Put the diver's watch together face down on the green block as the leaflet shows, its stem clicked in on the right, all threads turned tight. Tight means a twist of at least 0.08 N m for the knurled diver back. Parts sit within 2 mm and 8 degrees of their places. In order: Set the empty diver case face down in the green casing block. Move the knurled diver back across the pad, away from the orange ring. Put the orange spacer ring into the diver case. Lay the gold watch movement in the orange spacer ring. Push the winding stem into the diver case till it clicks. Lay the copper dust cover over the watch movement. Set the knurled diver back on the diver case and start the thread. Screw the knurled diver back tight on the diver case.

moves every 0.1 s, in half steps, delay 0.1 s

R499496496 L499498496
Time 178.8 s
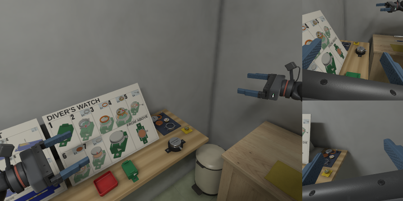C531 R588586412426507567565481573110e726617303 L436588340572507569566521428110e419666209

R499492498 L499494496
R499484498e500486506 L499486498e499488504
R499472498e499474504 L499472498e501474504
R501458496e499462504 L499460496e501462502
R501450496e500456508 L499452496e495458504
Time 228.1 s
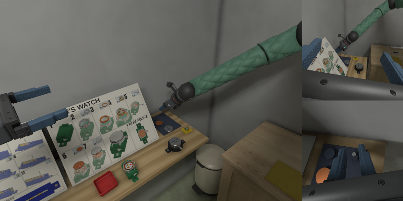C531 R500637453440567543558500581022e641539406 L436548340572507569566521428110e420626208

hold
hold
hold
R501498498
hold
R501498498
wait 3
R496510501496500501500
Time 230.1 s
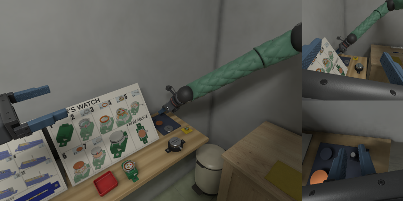C531 R498643454439568540558504581022e638542406 L436548339572507569566521428110e420626208

hold
hold
hold
R502486499
R502466499499500498500
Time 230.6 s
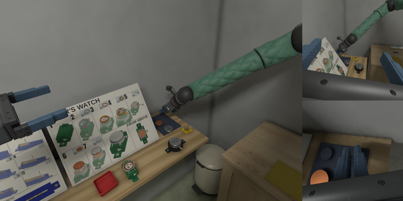C531 R498643454438568540558505581007e639543405 L436548340572507569566521428110e420626208

R505452490496504499500
R509450474485512500500
R511458459477518501500
R510466451473522500500e492468507
R509478447470524499500e494472506
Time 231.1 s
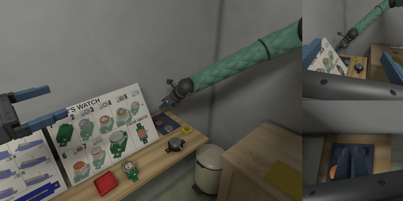C531 R499632448442572538566514574007e642535406 L436548339572507569566521428110e420626208

R507480448470524499500e491482505
R507482446470524499500e490492503
R505482446471522500500e490494503
R504486444471522500500e490498503
R503486447471524500500e490500503
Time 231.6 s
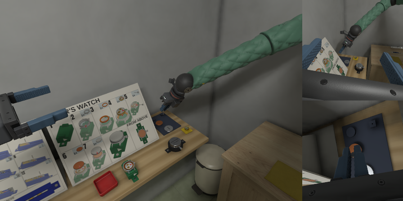C531 R501628434450582528580531551007e643531406 L436548340572507569566521428110e420626208

R499486448471524500500e489498503
R498490446471524500500
R496490447470524499500
R496492447470524499500
R494492447471524500500
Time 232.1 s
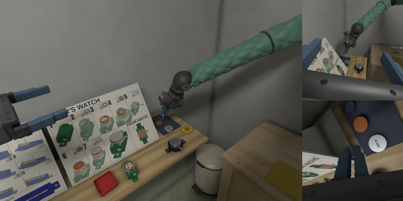C531 R500625420455588516589541521007e643531406 L436548339572507569566521428110e419626209

R494496447471524500500e484512503
R491498448471522500500e482512503
R488498447471524500500e484516503
R489500449471524500500e482520501
R487500450471524500500
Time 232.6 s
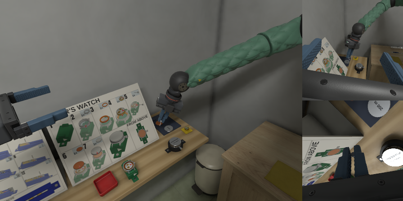C531 R497625408457590503590543492007e640534407 L436548339572507569566521428110e419626209

R484502448471524500500
R484504448471522500500
R482504449471524500500
R480506449471524500500
R479510450471524500500
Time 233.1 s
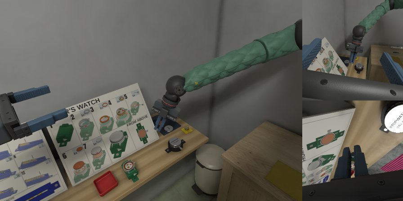C531 R492626394456589488585537462007e637540406 L436548339572507569566521428110e420626209

R477510453471524500500e477530499
R475510453471524500500e477530499
R475512451471522502500e478536496
R474514449471524500500e477540494
R473514454473524500500
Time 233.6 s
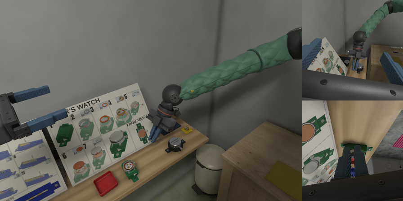C531 R485630381452584474573522435007e633548406 L436548339572507569566521428110e419626209

R471516454473522500500
R470516457473522502500
R474514464477520501500
R481512472482514501500
R489504485490508501500
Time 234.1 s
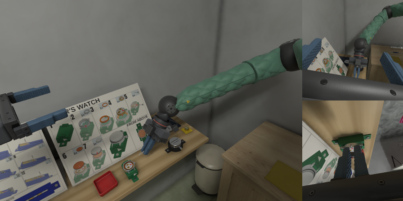C531 R477635369445576464556502417007e628558404 L436548339572507569566521428110e419626209

R498500492496504501500
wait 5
R504496499
hold
hold
hold
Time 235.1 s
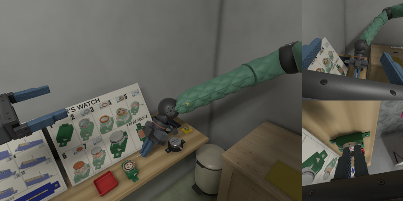C531 R476636368444574464554500416007e627561403 L436548339572507569566521428110e419626209

R497516503
R494534506
R491542505
R492534502
R496520499
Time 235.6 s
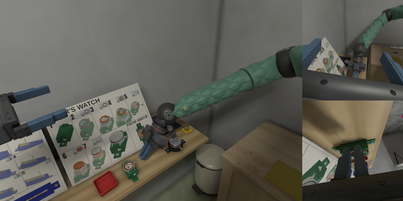C531 R474643369444574463554500416007e625564402 L436548340572507569566521428110e419626209

Re488500502
hold
hold
R501498496
R496498495
